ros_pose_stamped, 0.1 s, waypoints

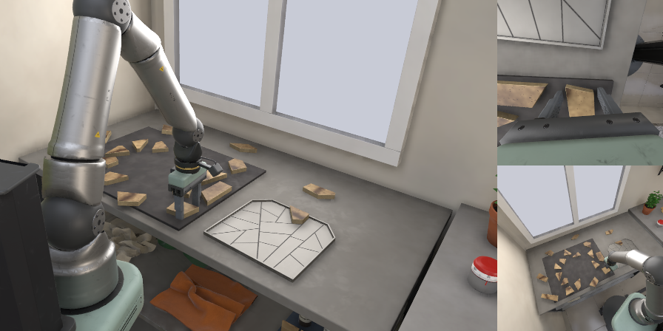R 388 -101 29, 0 0 -100, -97 24 0, 66. Base. Camera -553 -440 685, 87 17 -46, 22 -97 6
pose: {position: {x: 0.3876, y: -0.1009, z: 0.0288}, orientation: {x: 0.617, y: -0.787, z: -0.001, w: 0.002}}
gripper: {position: 0.0664}
base: {forward: 0.0000, left: 0.0000, turn_left: 0.000}

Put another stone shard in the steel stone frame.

pose: {position: {x: 0.3874, y: -0.1009, z: 0.0299}, orientation: {x: 0.617, y: -0.787, z: 0.000, w: 0.001}}
gripper: {position: 0.0264}
base: {forward: 0.0001, left: 0.0004, turn_left: 0.001}
